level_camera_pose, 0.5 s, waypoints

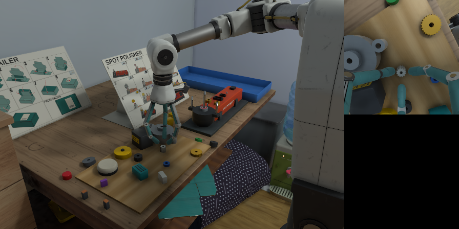R -27 492 823, 0 100 0, -10 0 -99, 29, tips 0 -20 200, 18 11 199, -18 11 199. Base. Camera 1297, 0 44 90, 100 0 0
R493623456500600500490500401029t500500500i500500500m500500500 B500500500

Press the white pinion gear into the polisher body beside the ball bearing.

R493630456500600500490500401025t500503500i498499500m502499500
